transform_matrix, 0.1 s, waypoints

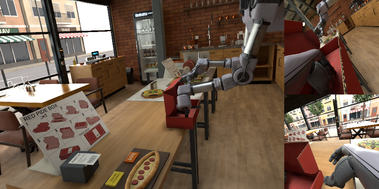R 484 -201 938, 9 72 -69, 100 -8 5, 44, tips 15 18 125, 23 77 125, 5 77 126, -11 40 66, -27 37 59. L 436 67 814, 7 -30 -95, -19 93 -31, 0, tips 22 -44 80, 21 -50 125, 5 -44 75, -11 -40 66, -27 -37 59. Base. Camera 254 1302 1339, 34 -90 -27, -94 -32 -11
right matrix: 0.018 0.996 0.090 0.484 0.687 -0.077 0.723 -0.201 0.727 0.049 -0.685 0.938; gripper: 0.044; thumb: 0.015 0.018 0.125; index: 0.023 0.077 0.125; middle: 0.005 0.077 0.126; ring: -0.011 0.040 0.066; little: -0.027 0.037 0.059
left matrix: -0.979 -0.193 0.065 0.436 -0.204 0.932 -0.301 0.067 -0.003 -0.308 -0.951 0.814; gripper: 0.000; thumb: 0.022 -0.044 0.080; index: 0.021 -0.050 0.125; middle: 0.005 -0.044 0.075; ring: -0.011 -0.040 0.066; little: -0.027 -0.037 0.059
base: 0.000 0.000 0.000

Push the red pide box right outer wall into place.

right matrix: -0.001 0.997 0.071 0.477 0.705 -0.050 0.708 -0.206 0.710 0.050 -0.703 0.937; thumb: 0.015 0.017 0.125; ring: -0.011 0.040 0.065; little: -0.027 0.038 0.060
left matrix: -0.976 -0.206 0.065 0.430 -0.216 0.935 -0.282 0.065 -0.003 -0.289 -0.957 0.799; thumb: 0.022 -0.044 0.081; index: 0.022 -0.057 0.126; middle: 0.005 -0.044 0.074; little: -0.027 -0.037 0.060
